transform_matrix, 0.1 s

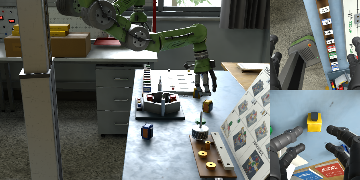R 603 -85 96, 19 -17 -97, 68 74 0, 41, tips 18 -29 147, 18 28 146, -18 28 146, -18 -28 146. L 390 442 241, 0 0 -100, 88 -48 0, 126, tips 18 74 147, 18 -74 147, -18 -74 147, -18 74 147. Base. Camera 50 -1365 574, 16 93 -33, 98 -17 0
right matrix: -0.713 0.676 0.189 0.603 0.654 0.737 -0.169 -0.085 -0.253 0.003 -0.967 0.096; gripper: 0.041; thumb: 0.018 -0.029 0.147; index: 0.018 0.028 0.146; middle: -0.018 0.028 0.146; ring: -0.018 -0.028 0.146
left matrix: 0.478 0.878 -0.001 0.390 0.878 -0.478 0.000 0.442 0.000 -0.001 -1.000 0.241; gripper: 0.126; thumb: 0.018 0.074 0.147; index: 0.018 -0.074 0.147; middle: -0.018 -0.074 0.147; ring: -0.018 0.074 0.147
base: 0.000 0.000 0.000

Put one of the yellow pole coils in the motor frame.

right matrix: -0.694 0.695 0.190 0.611 0.671 0.719 -0.180 -0.093 -0.262 0.002 -0.965 0.081; middle: -0.018 0.027 0.146
left matrix: 0.478 0.878 -0.002 0.390 0.878 -0.478 0.001 0.442 0.000 -0.002 -1.000 0.241
